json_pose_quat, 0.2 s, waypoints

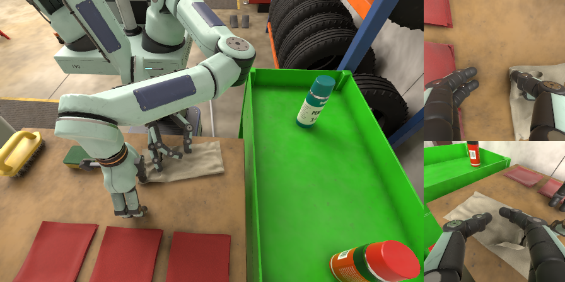R 533 306 839, 62 56 -54, 67 -74 0, 44, tips 0 -16 177, 15 18 178, -15 82 181. L 669 209 824, 3 0 -100, -99 -14 -3, 70, tips 0 47 176, 15 -45 178, -15 -45 178. Camera 872 433 1345, -60 -6 -80, -8 100 -2
{"right": {"position": [0.533, 0.306, 0.839], "rotation": [0.169, -0.820, -0.316, -0.446], "gripper": 0.044, "thumb": [0.000, -0.016, 0.177], "index": [0.015, 0.018, 0.178], "middle": [-0.015, 0.082, 0.181]}, "left": {"position": [0.669, 0.209, 0.824], "rotation": [0.009, -0.754, 0.657, -0.011], "gripper": 0.070, "thumb": [0.000, 0.047, 0.176], "index": [0.015, -0.045, 0.178], "middle": [-0.015, -0.045, 0.178]}}

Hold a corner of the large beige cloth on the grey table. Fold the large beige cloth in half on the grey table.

{"right": {"position": [0.520, 0.289, 0.834], "rotation": [0.177, -0.816, -0.324, -0.444], "thumb": [0.000, -0.016, 0.176]}, "left": {"position": [0.670, 0.209, 0.819], "rotation": [0.017, -0.755, 0.656, -0.017], "gripper": 0.068, "thumb": [0.000, 0.045, 0.177], "index": [0.015, -0.046, 0.178]}}
